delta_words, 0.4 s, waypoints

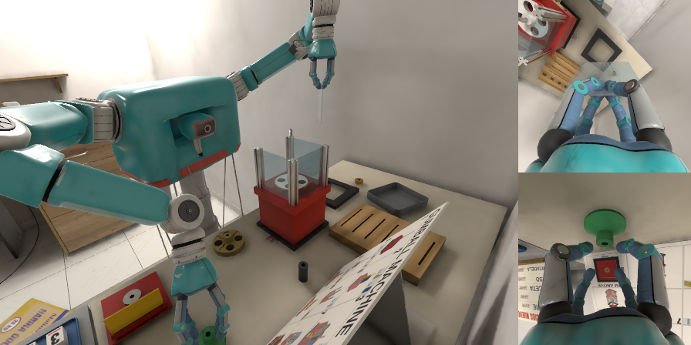R -124 431 244, 21 79 -57, 86 -43 -27, 47, tips 0 -30 123, 31 0 123, 0 30 123, -30 0 123. L 188 100 782, 0 100 0, -59 0 81, 2, tips 0 8 122, 8 0 122, 0 -7 122, -7 0 122. Base. Camera 484, -3 45 89, 100 7 0

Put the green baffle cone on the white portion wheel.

R down 16 away 1 open 1i500500500m500500500r500500500 L right 0 close 2t500487491i472493476m500530474r525493480
